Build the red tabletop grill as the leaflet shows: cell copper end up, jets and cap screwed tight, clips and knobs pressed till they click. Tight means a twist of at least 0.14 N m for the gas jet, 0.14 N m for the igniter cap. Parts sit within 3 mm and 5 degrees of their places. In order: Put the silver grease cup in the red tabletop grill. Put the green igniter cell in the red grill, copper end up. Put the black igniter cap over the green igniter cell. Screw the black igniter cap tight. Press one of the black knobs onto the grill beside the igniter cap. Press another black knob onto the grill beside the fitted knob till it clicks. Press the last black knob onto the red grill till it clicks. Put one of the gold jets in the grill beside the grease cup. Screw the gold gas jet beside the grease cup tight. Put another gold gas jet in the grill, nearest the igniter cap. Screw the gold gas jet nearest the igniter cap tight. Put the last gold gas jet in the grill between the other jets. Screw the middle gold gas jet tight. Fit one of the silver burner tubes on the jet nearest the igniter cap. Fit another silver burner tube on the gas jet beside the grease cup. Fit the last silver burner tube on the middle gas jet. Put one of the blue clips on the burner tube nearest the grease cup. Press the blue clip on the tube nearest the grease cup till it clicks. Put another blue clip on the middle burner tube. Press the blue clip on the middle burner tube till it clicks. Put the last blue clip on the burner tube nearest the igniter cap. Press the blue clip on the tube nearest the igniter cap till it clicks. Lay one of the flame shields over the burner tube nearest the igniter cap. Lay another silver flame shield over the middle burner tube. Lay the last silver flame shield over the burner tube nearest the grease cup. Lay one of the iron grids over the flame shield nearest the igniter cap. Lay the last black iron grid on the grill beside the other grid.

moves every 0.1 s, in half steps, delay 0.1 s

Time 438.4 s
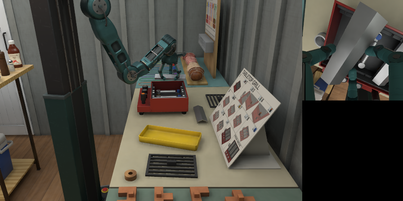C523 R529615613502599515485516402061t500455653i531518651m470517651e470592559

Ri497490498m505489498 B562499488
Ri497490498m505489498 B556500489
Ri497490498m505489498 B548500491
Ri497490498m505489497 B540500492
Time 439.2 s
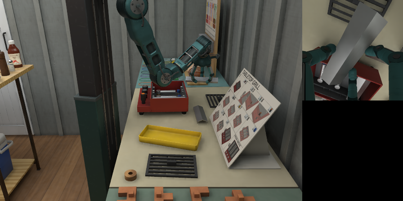C523 R568616598503599515480516403061t500455653i531518651m470517651e509592547

Ri497490498m505489498
Ri497490498m505489498
Ri497490498m505489498
Ri497490498m505489497
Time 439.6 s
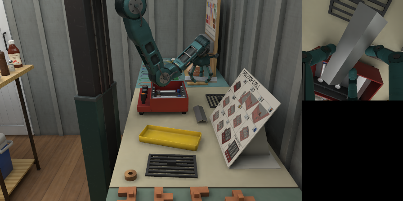C523 R566615599503599515480516403061t500455653i531518651m470518652e509592547

Ri497490498m505489497
Ri497490498m505489497
Ri497490498m505489497
Ri497490498m505489497
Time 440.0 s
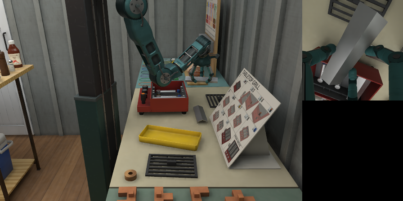C523 R567615599503599515480516403061t500455653i531518651m470517651e509592547

Ri497490498m505489498
R486500500497498500500i497490498m505489498
R457498501493496500500i497490498m505489498
R425498502488492501500i497490498m505489497
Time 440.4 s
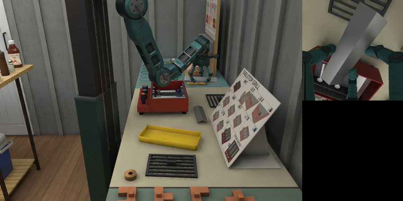C523 R565615599503599514481514403061t500455653i531518651m470518652e509592547

R404498502484490502500i498490498m505489497
R392498503482488503500i498490498m505489497
R386498502481488504500i497490498m505489497
R391502502481488504500i497490498m505489497
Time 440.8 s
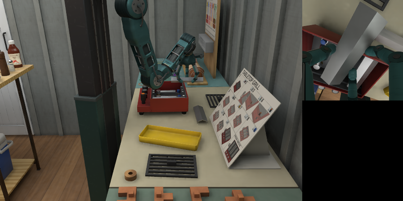C523 R544615599501600503488503401061t500455653i531518651m470517651e500595547

R400506500482490503500i497490499m505489498
R417516500485490503500i498490498m505489498
R437530498485492503500i497490498m505489498
R462538498488494501500i497490498m505489497
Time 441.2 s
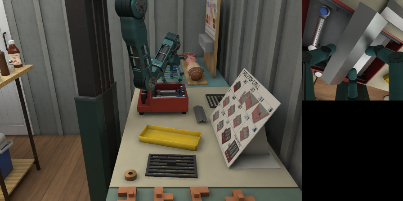C523 R525618599500600490496491401061t500455653i531518651m470518652e491597545

R486538500i498490498m505489497
R497528500i498490498m505489497
R502512499i498490499m505489498
Ri498490499m505489498
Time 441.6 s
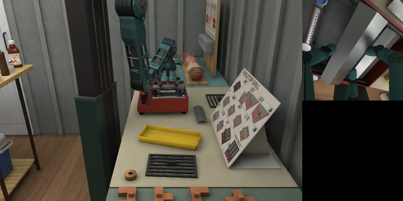C523 R522624599500599487497487401061t500455653i531518651m470517652e488597542

R500500500i498490499m505489498
Ri497490498m505489497
R500506500501500502500i497490498m505489497
R499516498502498503500i497490498m505489497
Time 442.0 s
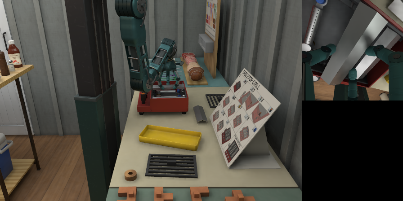C523 R522625599500599487497487401061t500455653i531518651m470517652e488597542

R498524497i498490498m505489497
R499526498i498490498m505489498
R500524500i498490498m505489498
R500520500i498490499m505489498
